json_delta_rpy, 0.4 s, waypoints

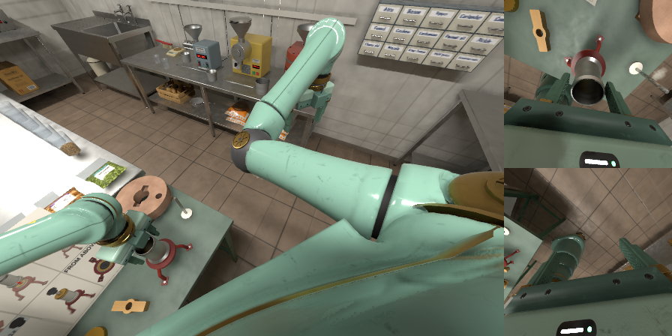R 430 -374 349, 0 0 -100, 0 -100 0, 110. L 338 182 171, -1 -1 -100, 79 -61 -1, 65. Base. Camera 101 -33 682, 55 -27 -79, -44 -90 0

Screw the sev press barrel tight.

{"right": {"position": {"x": -0.1, "y": 0.1, "z": 0.1}}, "left": {"position": {"x": 0.4, "y": -0.5, "z": -0.8}, "grip": 0.48}}
